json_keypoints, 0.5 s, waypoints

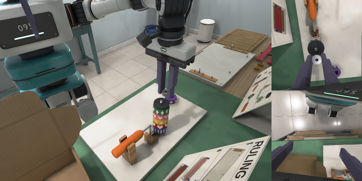R 301 -49 380, 0 0 -100, 0 100 0, 128. L 585 299 206, 0 0 -100, -98 -21 0, 24. Base. Camera 889 10 549, -67 39 -63, 54 84 -5
{"right": {"points": [300.8, -48.8, 499.6, 300.8, -122.5, 379.4, 300.9, 25.5, 379.8]}, "left": {"points": [584.5, 298.6, 326.2, 563.0, 293.9, 206.2, 606.4, 303.3, 206.3]}, "base": [0.0, 0.0, 0.000]}

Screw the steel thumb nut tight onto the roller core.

{"right": {"points": [300.9, -48.9, 499.6, 300.9, -122.6, 379.4, 301.0, 25.4, 379.8]}, "left": {"points": [585.6, 290.4, 325.1, 568.9, 286.9, 205.0, 603.8, 294.4, 205.2]}}
